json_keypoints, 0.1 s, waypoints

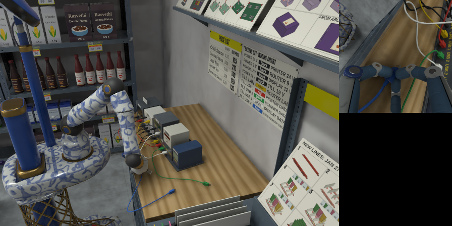R 352 -169 873, 35 58 -74, 93 -11 35, 8, tips 0 -15 133, 8 4 131, -11 7 133. Base. Camera -1 -1253 1790, 38 80 -46, 90 -44 -2
{"arm": {"points": [311.0, -238.2, 961.2, 339.2, -166.9, 867.7, 365.7, -170.1, 877.6], "thumb": [0.0, -14.9, 133.1], "index": [8.0, 4.3, 131.2], "middle": [-10.7, 6.9, 133.3]}, "base": [0.0, 0.0, 0.000]}

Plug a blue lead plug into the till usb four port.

{"arm": {"points": [312.3, -233.4, 950.8, 344.9, -163.1, 858.6, 363.5, -165.4, 865.6], "thumb": [0.0, -11.9, 131.1], "index": [8.4, 5.2, 131.6], "middle": [-8.6, 2.9, 131.2]}, "base": [-0.2, -0.4, 0.000]}
